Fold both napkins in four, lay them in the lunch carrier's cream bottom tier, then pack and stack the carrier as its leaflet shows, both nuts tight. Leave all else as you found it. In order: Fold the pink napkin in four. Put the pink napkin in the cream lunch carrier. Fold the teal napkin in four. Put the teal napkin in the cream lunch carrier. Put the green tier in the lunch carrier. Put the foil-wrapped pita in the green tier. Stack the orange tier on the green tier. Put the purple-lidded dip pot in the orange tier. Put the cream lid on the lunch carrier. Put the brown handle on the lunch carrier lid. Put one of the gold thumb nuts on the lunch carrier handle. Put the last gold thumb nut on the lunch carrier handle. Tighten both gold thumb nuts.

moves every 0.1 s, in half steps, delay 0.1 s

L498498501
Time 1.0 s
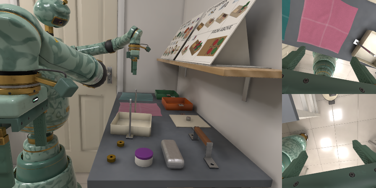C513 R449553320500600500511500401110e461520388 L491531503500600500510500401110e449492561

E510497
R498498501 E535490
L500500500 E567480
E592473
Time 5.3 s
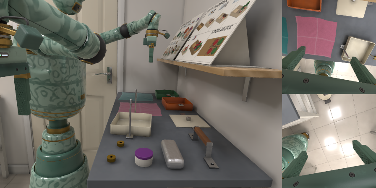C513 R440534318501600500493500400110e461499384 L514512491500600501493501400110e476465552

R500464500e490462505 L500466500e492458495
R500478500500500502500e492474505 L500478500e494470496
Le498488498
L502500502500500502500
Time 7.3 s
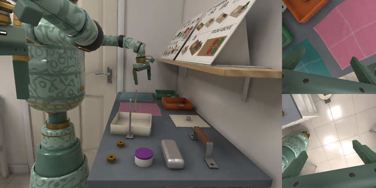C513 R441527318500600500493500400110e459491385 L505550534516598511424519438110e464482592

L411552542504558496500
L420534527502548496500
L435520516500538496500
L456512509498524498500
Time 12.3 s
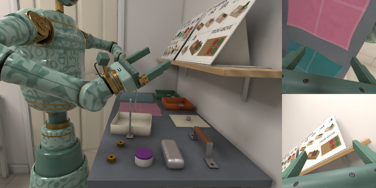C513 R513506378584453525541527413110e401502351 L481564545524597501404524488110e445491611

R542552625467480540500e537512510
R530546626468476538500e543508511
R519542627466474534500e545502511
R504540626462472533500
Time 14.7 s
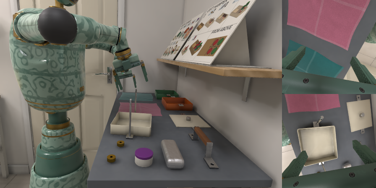C513 R494537443533593517594466504110e445488368 L481564545524597501404524488110e445491611

R495490484480490497500
R497490488484492497500e509494509
R497490490486494497500
R497494492490496499500
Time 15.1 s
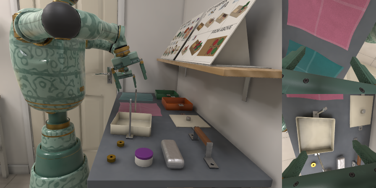C513 R493535440535594505592465517110e447485370 L481564545524597501404524488110e445491611

R500496496494498498500
hold
hold
R505502522500502506460 L516506497500504506460
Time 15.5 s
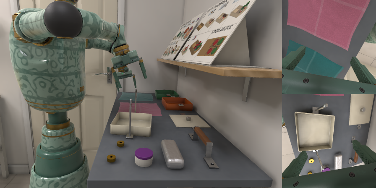C513 R493535439536593501591465521110e448484371 L481564545524597501404524488110e445491611

R513504545501506512460 L536512492501506510460
R525506571501508518460 L555520488499508516460
R530508588502510524470 L565526488499510520465
R531510600502512526500 L569528485499512522500
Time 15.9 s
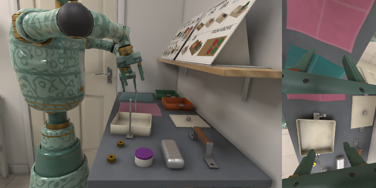C513 R496535447529596500594472518059e455483379 L487566543517598500402517491066e450491608

R529512600502512526500 L565532486499512520500
R524526593499512522500 L553546488499510516500
R517544579493512518500 L536556494501506510500
R508562562487510511500 L518552497
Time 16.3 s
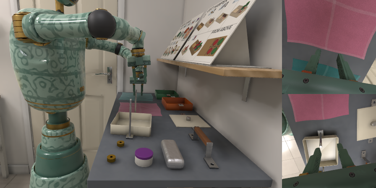C513 R502539468510599499599490509040e467482402 L501574540502600499400502499040e460495597

R503572546482508505500 L504538500
R498578536480506503500 L498518500
R496582532480506503500 L498506500
R496584528480506503500
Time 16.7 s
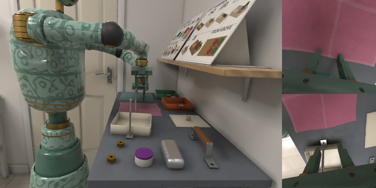C513 R503553479503599486600498503040e471488422 L503583540500600500400500500040e462500594

R497586522482506503500
R497588516
R499584508
R498570500500500498500
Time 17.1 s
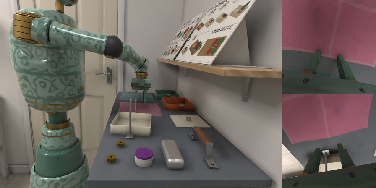C513 R503571484499597474600501499040e469498437 L503583540500600500400500500040e462500594

R498548500
R500526500
R500508498
hold
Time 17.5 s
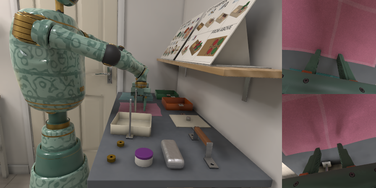C513 R503582484499597474600500499040e466505440 L503583540500600500400500500040e461500594

hold
hold
hold
R498502500 L494502500
R496510500500496500500 L486510501500498502500
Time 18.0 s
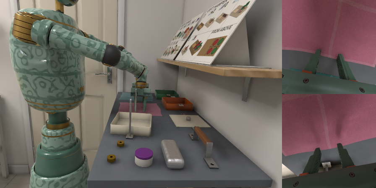C513 R503582484500597474600500499040e467506440 L503583540500600500400500500040e461500594

R494516500 L484516501500496502500
R496520498500496500500 L490520503500496500500
R498518498 L496520502
R500514500 L500514500
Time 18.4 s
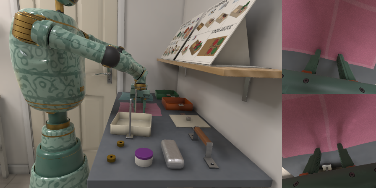C513 R502585484500597474600500502040e466507440 L501586540500600500400500498040e461501594

R500508500 L500508498
R500508500
hold
hold
R500506500 L500508498
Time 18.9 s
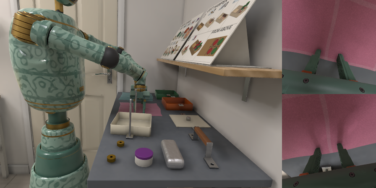C513 R502586484501597474600500502040e465508441 L501587540500600500400500498040e461502594

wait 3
R500506500500500500490 L500506498500500500490
R500506500500500500490 L500506498500500500490
R500504500500500500490 L500506500498500500490
R500506500500500500490 L500506500498500500490
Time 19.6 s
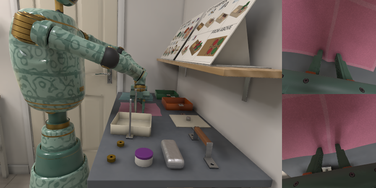C513 R502586484501597474600500502030e465508441 L501587540500600500400500498031e461502593

R500506500500500500490 L498506500500500500490
R500506500500500502490 L498506500500500500490
R500506500500500502490 L500506500500500500491
R500506500500502500494 L500508500500500500494
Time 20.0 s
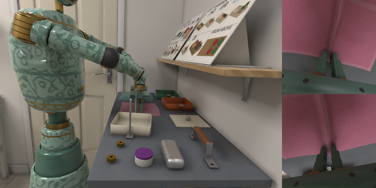C513 R502586484500597474600500503011e465508441 L501587540500600500400500498008e461502594

R500506500500502500494
R500506498500500500500 L500506500
hold
hold
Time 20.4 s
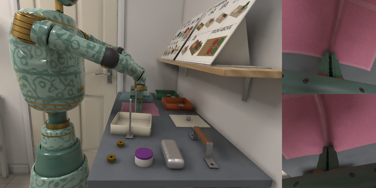C513 R502586484501597474600500502002e465508441 L501587540500600500400500498004e461502594

hold
L500508500
hold
hold
L500506500
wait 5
L500508500
hold
hold
L500506500
hold
R500508500
hold
R500506498
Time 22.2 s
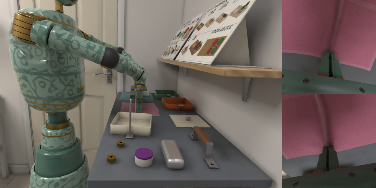C513 R502586484501597474600500502002e465508441 L501587540500600500400500498004e461502594

L500508500
hold
hold
L500506500
hold
hold
L500508500
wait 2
R500508500 L500506500
hold
R500506498
L500508500
hold
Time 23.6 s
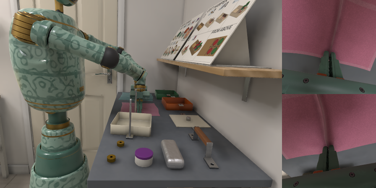C513 R502586484501597474600500502002e465508441 L501587540500600500400500498004e461502594

hold
L500506500
hold
R500508500
hold
R500506498 L500508500
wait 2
R500486498 L500488500
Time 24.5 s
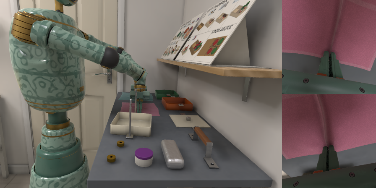C513 R502586484501597474600500502002e465508441 L501587540500600500400500498004e461502594

R500464498 L498466500
R498438500 L498438498500502500495
R492424501500502500500 L494424498
R482418499 L484420497
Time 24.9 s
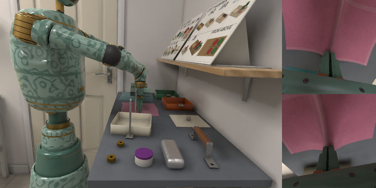C513 R502580484501597474600500502002e467504438 L501581540500600500400500498002e460499595

R470422496 L472422498
R454432495 L456432497
R442440496500502500500 L444442496500502502500
R432450497 L433450494
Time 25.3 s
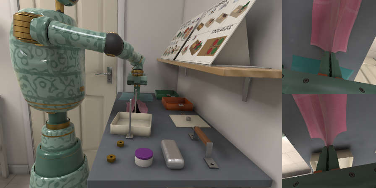C513 R496564484501597474600499502002e470493432 L495565540501600500400501499002e458490600

R425456495498502502500 L427456495
R425458493 L425460493
R429460495 L429462495500502502500
R444468496 L444470496
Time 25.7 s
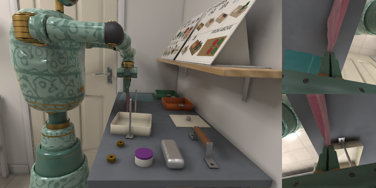C513 R482554483501597474600499501002e471484427 L481555539501600500400501500002e453486605

R460478499500502502500 L462480497
R480490499 L482490499
L494496498
hold
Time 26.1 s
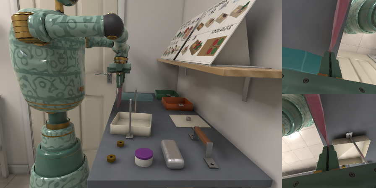C513 R473549482500597474600500500002e471478426 L473550539500600500400500500002e451483607

hold
hold
hold
hold
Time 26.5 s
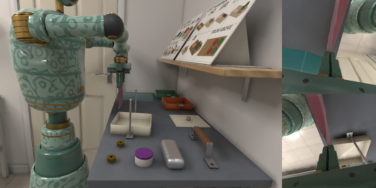C513 R473549482500597474600500500002e471478426 L473550538500600500400500500002e451483607

hold
hold
hold
hold
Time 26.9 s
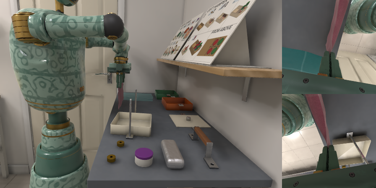C513 R473549482500597474600500500002e471478426 L473550538500600500400500500002e451483607

hold
hold
hold
hold
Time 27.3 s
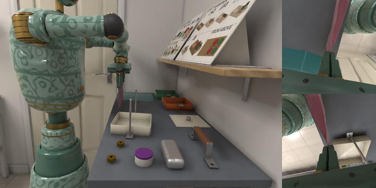C513 R473549482500597474600500500002e471478426 L473550538500600500400500500002e451483607

R518514501 L518514501
R540530501500500502500 L540530501500500502500
R560542500 L560540502
R570542499500500502500 L570542501500500502500
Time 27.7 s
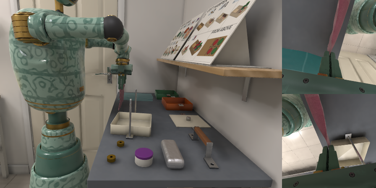C513 R477552483499597474600501500002e471481427 L476553539499600500400499500002e452485606

R572544499500500502500 L572544501
R568546499 L568544501498500500500
R562548500500500500500 L564546502498500500500e524522470
R556548500500500500500 L558548502500500500500e524520470
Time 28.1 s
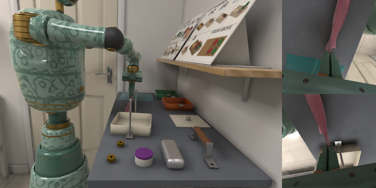C513 R491562482497596474600503499002e471491430 L491563539496600500400496500002e458490600

R552550501 L552550501
R548552501500498500500 L546552501500500500500
R544552501 L542550501
R540550499502500500500 L540548501500500500500
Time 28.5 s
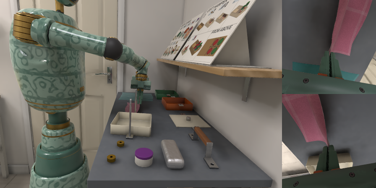C513 R503572482495596474600505500002e468500437 L502574539495600500400495500002e463495594

R532544500502500500500 L532542500
R522534501 L522534501
R512518501 L510518501
L504504500
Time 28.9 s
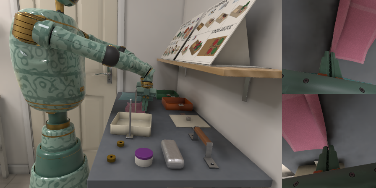C513 R509582482494596474600506500002e465507447 L509583539494600500400494500002e465501588

L500500500500500500500
hold
hold
R498500500500500500540 L498498500500500500538
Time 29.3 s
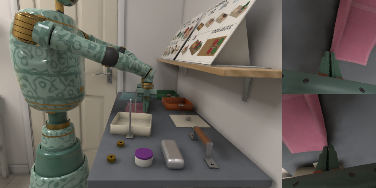C513 R510582482495597474600505500002e464507447 L510584539495600500400495500002e465501588

R498500500500500500540
R498500500500500500530
R500498500
hold
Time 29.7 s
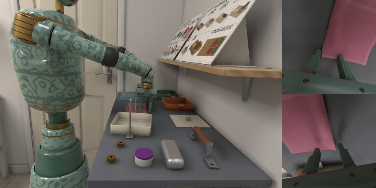C513 R510583482495597474600505500043e464507447 L510584539495600500400495500040e465501588

hold
hold
R498494500 L500494500
R498486500 L500486500
R500474498500500498500 L500470498500500498500
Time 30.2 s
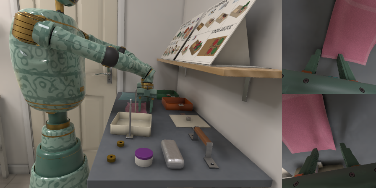C513 R510582483495597474600505500052e464507447 L510583539495600500400495500040e465501588

R498464500500502496500 L498458496500502496500
R488460503501510492500 L499458488500516494500
R476462508505522490500 L501466480500532496500
R459478511509536489500 L502480470500548498500
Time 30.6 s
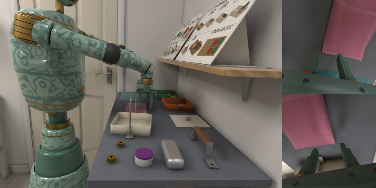C513 R509576483498597475600502497052e467503442 L510576538497600500400497505040e465498590

R443494516511550487500 L501494462498560500500
R437502520513558487500 L501502460498564500500
R437504522513558487500e504484466 L501500460498564500500
R435502520515558487500e504484470 L503500460498564500500
